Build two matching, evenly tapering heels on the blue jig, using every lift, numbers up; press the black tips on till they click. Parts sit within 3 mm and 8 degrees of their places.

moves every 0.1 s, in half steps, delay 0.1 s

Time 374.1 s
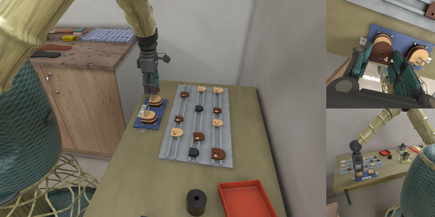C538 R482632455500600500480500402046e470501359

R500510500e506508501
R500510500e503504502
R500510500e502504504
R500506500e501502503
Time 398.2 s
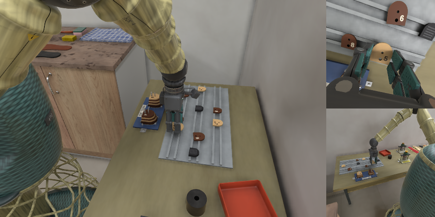C538 R505636404500600500480500402043e474501315

R466448540e478472515
R450468555e483476538
R442482566e485480554
R438490568e488484558
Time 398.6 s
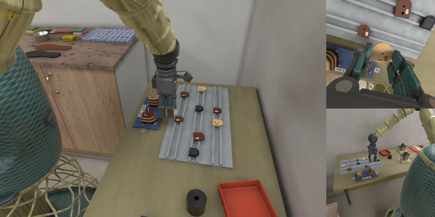C538 R496626414500600500480500402043e469496322

R441498554e490486550
R449504537e492488539
R460508521e492492526
R471508511e494496515
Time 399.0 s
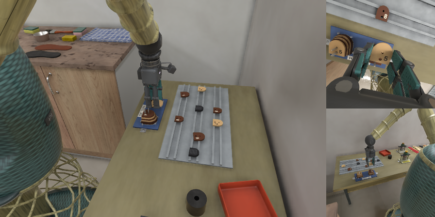C538 R483627425500600500480500402043e467493332

hold
hold
R500500500
hold
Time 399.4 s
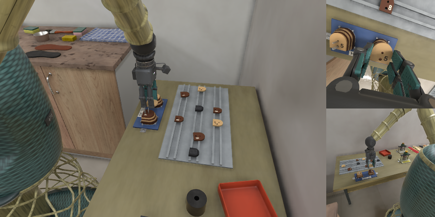C538 R481627425500600500480500402043e467493333

hold
hold
R495502501
R487506502
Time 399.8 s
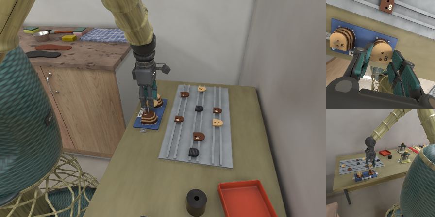C538 R481627426500600500480500402043e467493333

R482508503
R479510504
R484512504
R489514503
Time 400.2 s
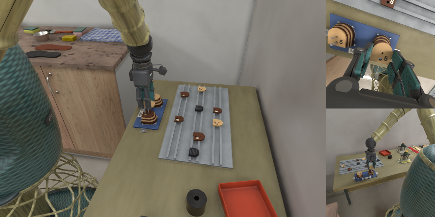C538 R477630426500600500480500402043e465492336

R496514500
R500512500
R499510502e508506502
R499510502
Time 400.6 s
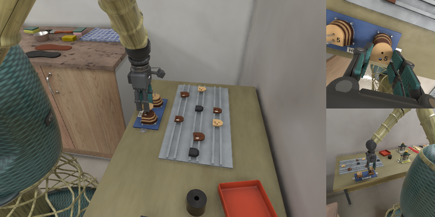C538 R476632426500600500480500402043e467493338

R500510500
R500510500
R500506500
R500502500
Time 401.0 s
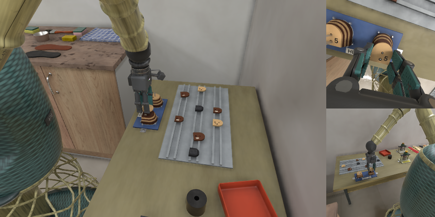C538 R476635427500600500480500402043e467493339

hold
hold
R500508500
R500516500
R500520500
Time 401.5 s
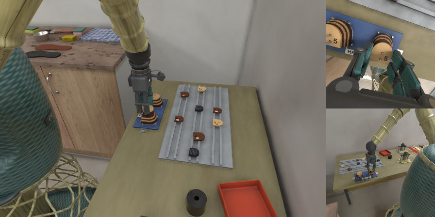C538 R476636426500600500480500402043e468494340

R500520500
R500516500
R499510502
hold
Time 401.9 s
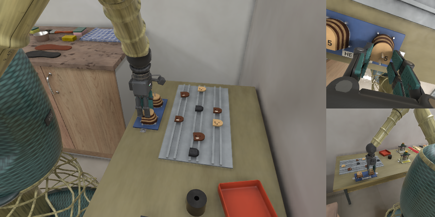C538 R476640427500600500480500402043e468495343

R500502500500500500510
R500502500e506504494
hold
hold
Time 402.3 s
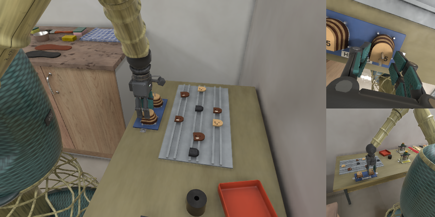C538 R476640427500600500480500402053e469496342

hold
hold
R500486500
R500470500
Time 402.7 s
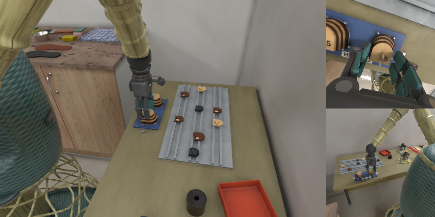C538 R476639427500600500480500402053e468495341

R505452507500498500500e490488473
R514442515e494492474
R534458533500496500500e508506493
R553484553500492500500e525526521
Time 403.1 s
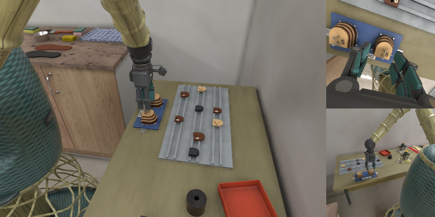C538 R480628430500600500482500402053e468494338

R564504569500488500500e537544540
R574512577500488500500e541552549
R575516578501488498500e538556554
R575516578501488498500e535558555
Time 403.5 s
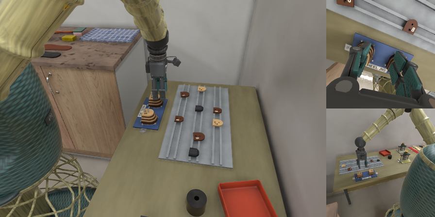C538 R497631449499600500492500400053e476505348

R575516578501488498500e533560558
R575518575501488498500e531562559
R569528569501490498500e526562559
R558534561501494498500e520558553
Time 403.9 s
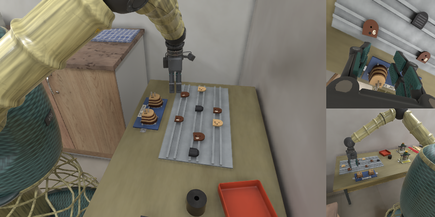C538 R511635463499600500499500400053e483519360

R539530541e513544537
R524522523
R508512509
R502504504501498498500
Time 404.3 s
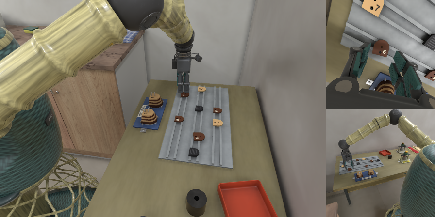C538 R517640469499600500500500400053e485526366

R500500500
hold
R498502499
R500510500
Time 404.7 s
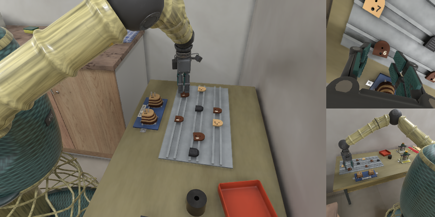C538 R517640469500600500501500400053e485526366

R500520500
R500526500
R498528499
R498524499
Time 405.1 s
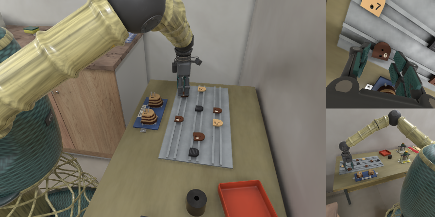C538 R517646469500600500501500400053e486528368

R500518500
R500510500e504508500
R500504500500500500483e504504498
Re503502499
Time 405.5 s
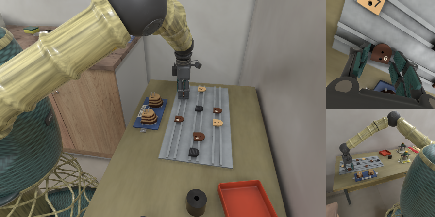C538 R517648469500600500501500400040e487530368

R502498501
hold
hold
R500500500500500500494
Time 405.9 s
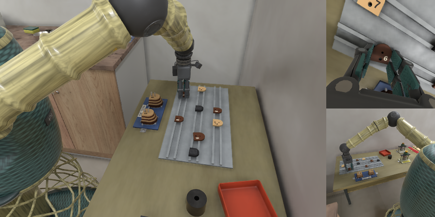C538 R517648469500600500501500400040e487530368

hold
R500498500
R500488500
R498474499
R498452499e491476488
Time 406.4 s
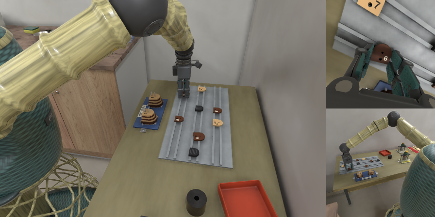C538 R518646469500600500501500400040e486528367

R497436498e488470484
R486428492500504500500e482458478
R470432483500508500500e479450472
R450450467500512500500e476444466
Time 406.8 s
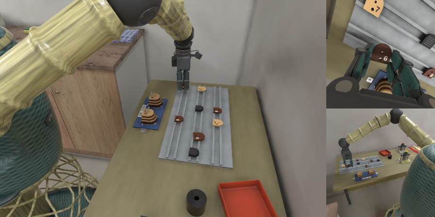C538 R514630467500600500498500400040e483519362

R431472456500516500500e471440463
R422484451499518502500e468442463
R419488452499518502500e467446469
R426496464499514502500
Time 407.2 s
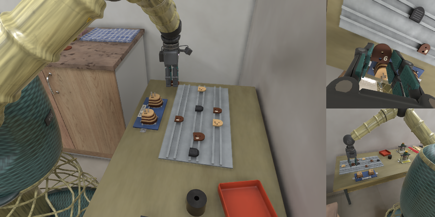C538 R498625457501600500485501401040e475505355

R434504478499508502500
R452510491499504502500
R469508501
R486506501
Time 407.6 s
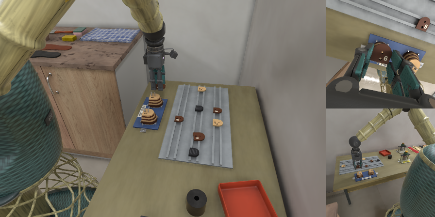C538 R487627454500600500481500402040e471500355

R496502500
hold
hold
R494502503e503504499
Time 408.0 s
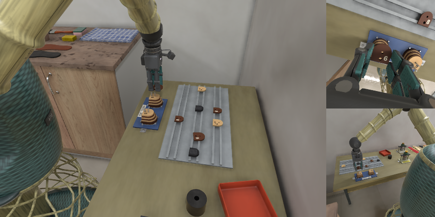C538 R487627454500600500481500402040e471500355

R486506504
R482508503
R479510504
R484512504
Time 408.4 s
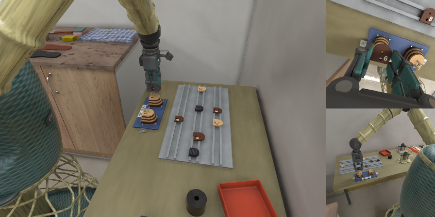C538 R484628455500600500481500402040e470500357

R491514504
R495514501
R498512499
R500510500
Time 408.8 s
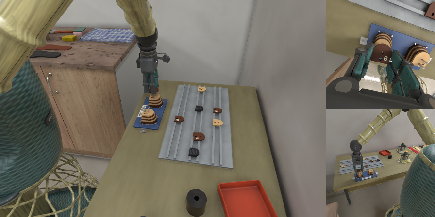C538 R482632455500600500481500402040e470501359

R500510500
R500512500
R500512500e509508500
R500518500
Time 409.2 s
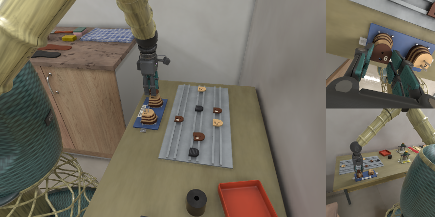C538 R482634455500600500481500402040e471502360

R500524500
R500520500
R500510500
R500504500
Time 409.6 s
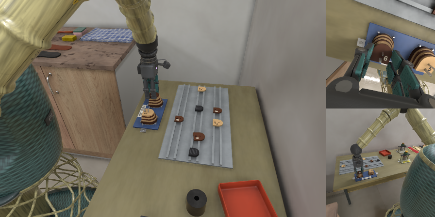C538 R482638455500600500481500402040e472504361

hold
hold
R500500500500502500511
hold
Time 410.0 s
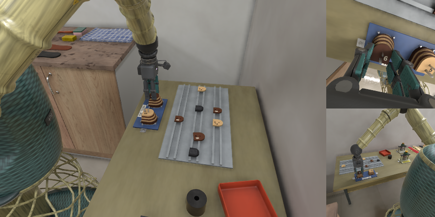C538 R482638455500600500480500402041e472504362

hold
hold
R498498499
R498486499
R501472498
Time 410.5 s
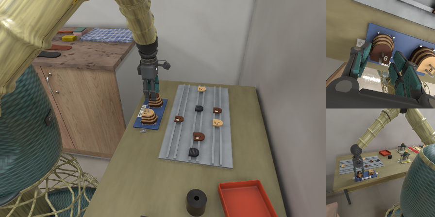C538 R482637455500600500480500402051e471503361

R508456491500498500500e497486468
R516450479e500486452
R532466456500496500500e508492442
R547488435500494500500e515500433
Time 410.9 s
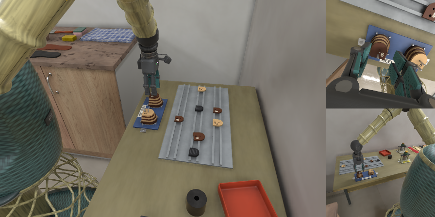C538 R484629452500600500481500402051e471500352

R558504423500492500500e521508427
R563512418500492500500e522514425
R563514414500492500500e520516424
R562512416500492500500e518518425
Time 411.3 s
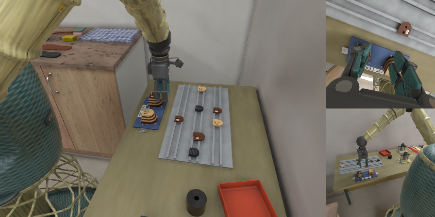C538 R499630432500600501488501401051e476503335

R563512414498492499500e515520426
R563512414498494499500e513520429
R564514417498494499500e512522431
R561514417498492499500e510524434
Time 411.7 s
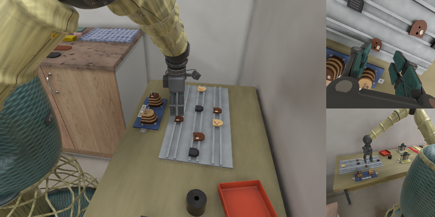C538 R513633413500600501494501400051e479507318

R557522424
R547528437500496500500
R531526458
R519518474
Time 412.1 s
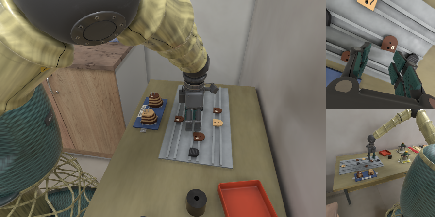C538 R524639399500600501497501400051e481513308

R509510489
hold
hold
hold
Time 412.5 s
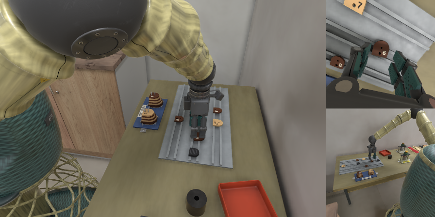C538 R525640397500600500497500400051e481513307

hold
R499508502e507508500
R499520502e511514501
R502526501
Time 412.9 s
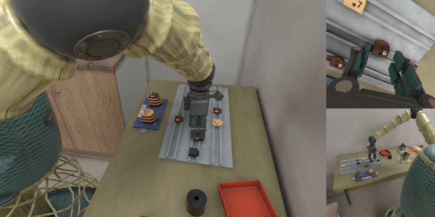C538 R525642398500600500497500400051e483515307

R502526501500498500500
R499522502
R497518501
R500510500
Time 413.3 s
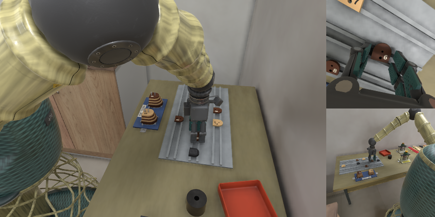C538 R525647398500600500498500400051e484517309

R500504500500500500485
R500500500
hold
R502498501
